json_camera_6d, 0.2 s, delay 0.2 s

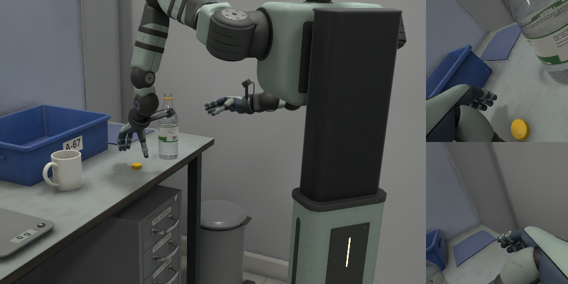R -7 -107 1700, -92 37 -9, -22 -31 93, 81, tips 13 -11 103, 17 90 104, 3 90 106, -11 90 102. L -235 27 1565, 5 93 37, 69 24 -69, 81, tips 13 11 103, 17 -90 104, 3 -89 105, -11 -90 102. Camera 576, 2 -95 -31
{"right": {"position": [-0.007, -0.107, 1.700], "rotation": [-0.312, -0.876, -0.368, -0.219, -0.310, 0.925], "gripper": 0.081, "thumb": [0.013, -0.011, 0.103], "index": [0.017, 0.090, 0.104], "middle": [0.003, 0.090, 0.106], "ring": [-0.011, 0.090, 0.102]}, "left": {"position": [-0.235, 0.027, 1.565], "rotation": [0.727, -0.284, 0.625, 0.685, 0.239, -0.688], "gripper": 0.081, "thumb": [0.013, 0.011, 0.103], "index": [0.017, -0.090, 0.104], "middle": [0.003, -0.089, 0.105], "ring": [-0.011, -0.090, 0.102]}}

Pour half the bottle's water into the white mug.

{"right": {"position": [-0.008, -0.107, 1.699], "rotation": [-0.313, -0.876, -0.368, -0.219, -0.311, 0.925], "gripper": 0.081, "thumb": [0.013, -0.010, 0.104], "index": [0.017, 0.089, 0.104], "middle": [0.004, 0.089, 0.105], "ring": [-0.010, 0.089, 0.102]}, "left": {"position": [-0.219, -0.027, 1.563], "rotation": [0.565, -0.722, 0.399, 0.743, 0.237, -0.625], "gripper": 0.081, "thumb": [0.013, 0.011, 0.103], "index": [0.017, -0.090, 0.104], "middle": [0.004, -0.089, 0.105], "ring": [-0.011, -0.090, 0.102]}}
